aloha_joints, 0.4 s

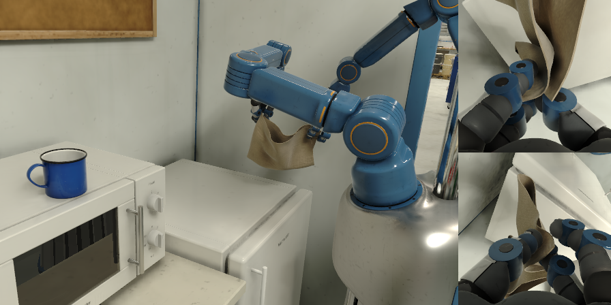R joints -36 36 -2 113 -33 24 -106, 436 93 1096, 28 23 -93, -94 26 -22, 0, tips 0 -3 115, 15 26 116, -18 12 121. L joints 44 63 81 91 90 -94 158, 553 247 1117, 16 16 -97, -44 89 7, 0, tips 0 1 115, 22 -5 118, -18 -3 117. Torso joints 285. Camera -715 722 1426, 91 -27 -31, -27 -96 5
[0.764, 1.098, 1.409, 1.584, 1.563, -1.648, 2.759, 0.00, 0.000, 0.001, 0.115, 0.022, -0.005, 0.118, -0.018, -0.003, 0.117, -0.624, 0.635, -0.040, 1.968, -0.569, 0.416, -1.849, 0.00, 0.000, -0.003, 0.115, 0.015, 0.026, 0.116, -0.018, 0.012, 0.121, 0.285]

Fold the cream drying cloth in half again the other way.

[0.639, 1.068, 1.403, 1.359, 1.569, -1.700, 2.805, 0.00, 0.000, 0.001, 0.113, 0.016, -0.002, 0.117, -0.015, -0.003, 0.118, -0.648, 0.567, -0.037, 1.827, -0.384, 0.697, -1.747, 0.00, 0.000, 0.003, 0.111, 0.015, 0.025, 0.116, -0.015, 0.003, 0.117, 0.286]
